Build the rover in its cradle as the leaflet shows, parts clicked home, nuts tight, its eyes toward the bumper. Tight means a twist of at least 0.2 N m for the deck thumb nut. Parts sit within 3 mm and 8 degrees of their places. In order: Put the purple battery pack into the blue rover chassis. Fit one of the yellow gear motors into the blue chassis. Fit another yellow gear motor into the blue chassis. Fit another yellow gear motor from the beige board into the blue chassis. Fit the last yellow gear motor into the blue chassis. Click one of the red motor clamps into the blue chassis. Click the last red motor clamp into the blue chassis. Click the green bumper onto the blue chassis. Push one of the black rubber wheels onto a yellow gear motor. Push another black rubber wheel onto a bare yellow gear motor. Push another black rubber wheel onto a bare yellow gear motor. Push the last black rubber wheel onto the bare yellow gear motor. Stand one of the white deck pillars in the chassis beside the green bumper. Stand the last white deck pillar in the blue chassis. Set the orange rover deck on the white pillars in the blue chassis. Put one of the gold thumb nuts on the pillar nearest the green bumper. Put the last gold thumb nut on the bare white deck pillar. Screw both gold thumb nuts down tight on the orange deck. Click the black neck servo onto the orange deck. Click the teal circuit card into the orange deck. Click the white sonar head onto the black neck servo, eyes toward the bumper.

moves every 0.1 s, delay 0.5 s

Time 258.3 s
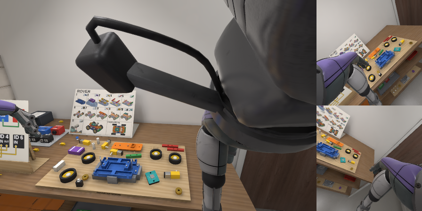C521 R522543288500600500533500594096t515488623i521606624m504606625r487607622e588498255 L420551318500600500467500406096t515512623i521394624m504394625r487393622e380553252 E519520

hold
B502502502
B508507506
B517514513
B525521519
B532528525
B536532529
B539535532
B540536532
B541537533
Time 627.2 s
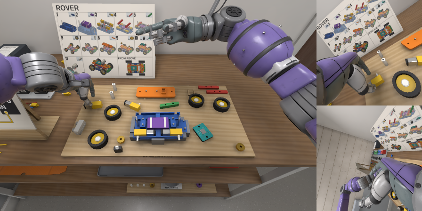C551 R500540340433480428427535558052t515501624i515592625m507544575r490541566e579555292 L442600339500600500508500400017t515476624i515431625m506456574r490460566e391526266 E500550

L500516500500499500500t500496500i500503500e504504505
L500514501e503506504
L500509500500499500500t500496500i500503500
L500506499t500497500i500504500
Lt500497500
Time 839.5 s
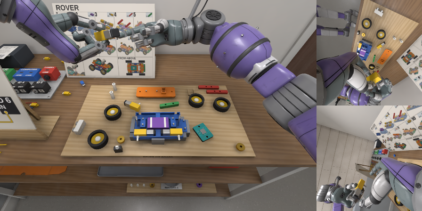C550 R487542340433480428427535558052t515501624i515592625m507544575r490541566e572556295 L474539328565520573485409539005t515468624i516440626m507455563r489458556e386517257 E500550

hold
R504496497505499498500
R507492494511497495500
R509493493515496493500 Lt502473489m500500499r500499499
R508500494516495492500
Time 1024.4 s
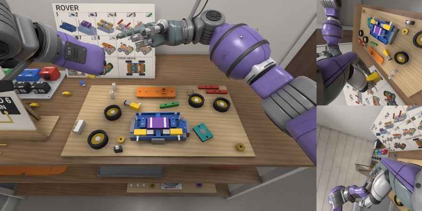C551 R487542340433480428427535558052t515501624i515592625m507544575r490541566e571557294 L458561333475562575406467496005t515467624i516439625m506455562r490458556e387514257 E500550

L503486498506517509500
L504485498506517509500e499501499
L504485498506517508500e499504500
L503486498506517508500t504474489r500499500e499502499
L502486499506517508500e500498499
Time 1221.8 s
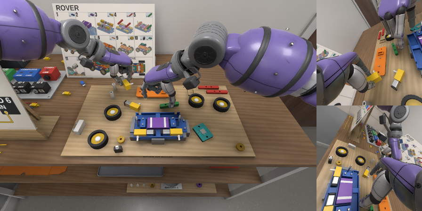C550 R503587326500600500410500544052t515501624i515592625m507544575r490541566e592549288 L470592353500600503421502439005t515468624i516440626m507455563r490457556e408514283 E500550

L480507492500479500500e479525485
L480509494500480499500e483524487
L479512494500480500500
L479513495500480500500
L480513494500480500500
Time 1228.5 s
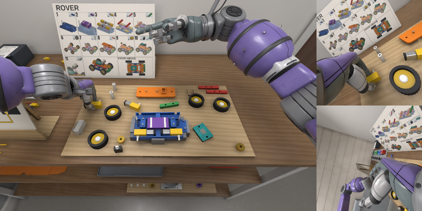C550 R500540340433480428427535558052t515501624i515592625m507544575r490541566e579555292 L442607339500600500506500400008t515470624i515436625m506457574r490460566e392527269 E500550

R473504503 L503481499500507503500i504525489m500500497r500500497
R469505501 L505479499500512505500i505525489m500500497r500500497
R475506497 L507483498500515507500t503474489m500500497
R486505497 L509485497499517508500m500500497r500500497e500495500
L510486497499518509500
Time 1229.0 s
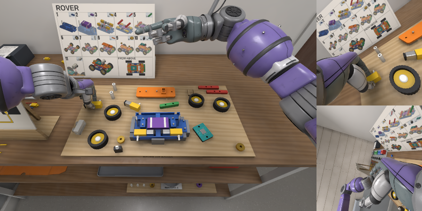C551 R498540340433480428427535558052t515501624i515592625m507544575r490541566e578555293 L442606339499600500505500400004t515467624i515439625m506457572r490459563e392526268 E500550

L509486497499518509500i505526489m500500497r500499497
R500500500 L509485497499518508500
L508485497500518508500
L508486497501518509500m500500497r500499498
L507486497502518509500
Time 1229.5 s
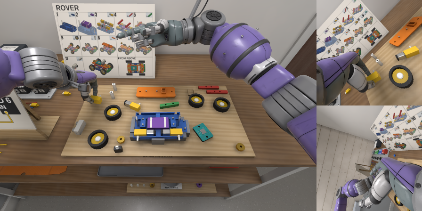C550 R487542340433480428427535558052t515501624i515592625m507544575r490541566e572557294 L445596338487599501478498402004t516466624i515439625m506456568r490459559e392522268 E500550

L507485496503518509500
L507485496504517508500m500499499r500499499
L506485496505517508500
L506486496505517508500e498499496
L505486497506516508500
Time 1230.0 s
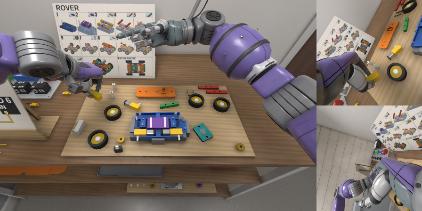C551 R487542340433480428427535558052t515501624i515592625m507544575r490541566e572557294 L449589337472596509448493415004t516466624i515439625m507456564r490458556e393517268 E500550

L505485497506517508500
L505485497506517508500
L506486496506517508500
L505486496506517508500e496503494
L505486496506516508500
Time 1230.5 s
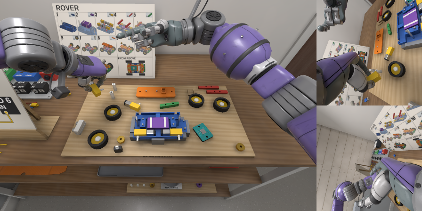C550 R487542340433480428427535558052t515501624i515592625m507544575r490541566e572557294 L452582335464590525428491431004t516466624i515439625m507455563r490457555e392515266 E500550

L504486496506516508500
L505485497506517508500
L504485497506517509500
L505485496506517508500e496500493
L504487496506516508500e495503493
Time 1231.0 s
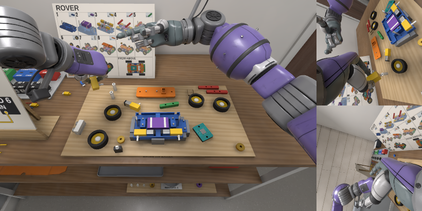C551 R487542340433480428427535558052t515501624i515592625m507544575r490541566e572557294 L454574334463580546412485455004t516466624i515439625m507455563r490457555e390515263 E500550

L502492498504510505500e497503496
hold
hold
L500500500500500500500
L500500500
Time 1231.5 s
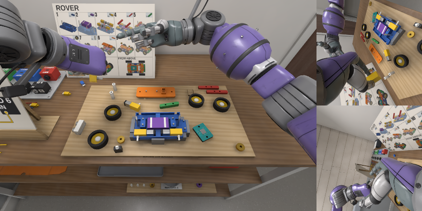C551 R487542340433480428427535558052t515501624i515592625m507544575r490541566e572557294 L457565333469568567405474483004t516466624i515439625m507455563r490457555e388514259 E500550

L500499500500501501500
L502494499502507503500
L503489498505513506500
L504486497506517508500
L504485497506517508500e496503494
L503485497506517508500
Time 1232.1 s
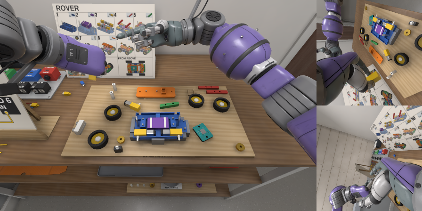C550 R487543340433480428427535558052t515501624i515592625m507544575r490541566e572557294 L457564333471566569405472486004t516466624i515439625m507455563r490457555e387515258 E500550

L503486497506517509500
L504485498507517508500
L504486498506517508500t502475490i505527488
L503486498506517508500
L503485498506517509500e498502498
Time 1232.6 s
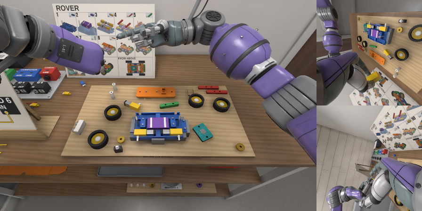C551 R487543340433480428427535558052t515501624i515592625m507544575r490541566e572557294 L459557332483556581409460509004t516466624i515439625m507455563r490457555e386515255 E500550

L503485498506517509500
L503486498506517508500
L503485498507517508500
L503485498507517508500
L503485499506517508500
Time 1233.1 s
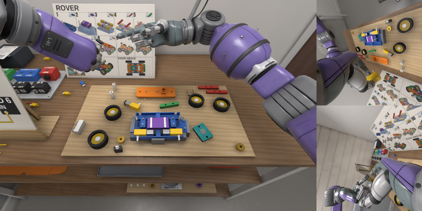C551 R487542340433480428427535558052t515501624i515592625m507544575r490541566e572557294 L462550331501546589420446528004t515466624i516439625m507455563r490457555e385514254 E500550

L503486499506517508500
L504487499506516509500
L504488499507517508500
L506492498508517507500
L506497498509516506500
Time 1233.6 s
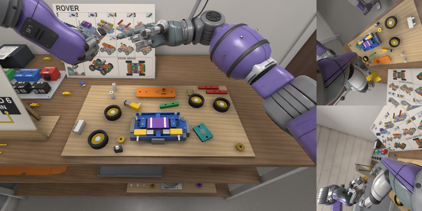C550 R487543340433480428427535558052t515501624i515592625m507544575r490541566e572557294 L465541330525536590443430544004t515466624i516439625m507455563r490457555e385515253 E500550

L508502497509516506500
L509506497510516505500
L510509497510516504500t504475490e499503499
L511510498510515503500
L513508504507511502500
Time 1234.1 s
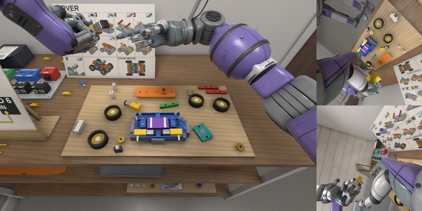C551 R487543340433480428427535558052t515501624i515592625m507544575r490541566e572557294 L468536329545530584465419547004t515466624i516439625m507455563r490457555e386514254 E500550

L515507510504506501500
L510504510
hold
L500500500
hold
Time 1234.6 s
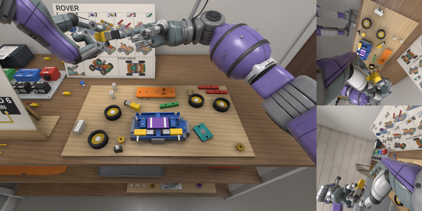C550 R487543340433480428427535558052t515501624i515592625m507544575r490541566e572557294 L474539328566520573485409539004t515466624i516439625m507455563r490457555e386516256 E500550

R500499500501500500500
R504496498505498498500
R507492494510497495500
R509494493515496493500
R508500493517495493500
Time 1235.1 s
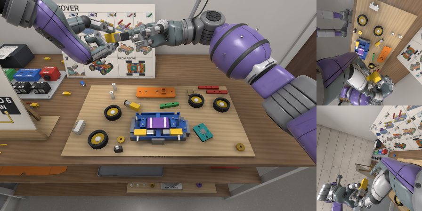C550 R487543340433480428427535558052t515501624i515592625m507544575r490541566e572557294 L477540331567519572486409538004t516466624i516439625m507455563r490457555e387516259 E500550

R507506495517495492500
R505511496517495492500e504488502 L500499501499500500500
R504513496517494492500 L499495506496496499500
R504515496517494492500 L499491511492491498500
R504516496517495493500 L499492515489488497500
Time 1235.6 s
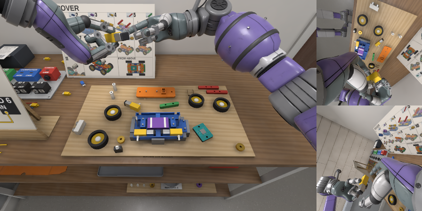C550 R491541337437500423426530561052t515501624i515592625m507544575r490541566e574552295 L477540331567519572486408538004t516466624i516439625m507455563r490457555e387516259 E500550

R504516496517495493500 L499495515487487497500
R503516495518495492500 L499502514487486496500
R503515495518495492500 L499510511487485496500e508494509
R503516495518495492500 L500517509487485496500e507495508
R504516495517495492500 L500519508487486496500
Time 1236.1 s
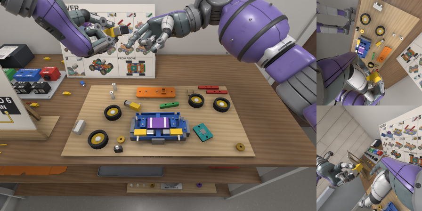C551 R493550335446532422424521561052t515501624i515592625m507544575r490541566e575548296 L476538334560525576479413545004t516466624i516439625m507455563r490457555e390513262 E500550

R503516495517495492500 L500521507487487496500
R503517495517495492500 L500522507487486496500
R503516495517495493500e511496496 L500520507488486497500
R503516494517495493500 L500522508487486497500t504475490
R503517494517495492500 L500521508487486496500
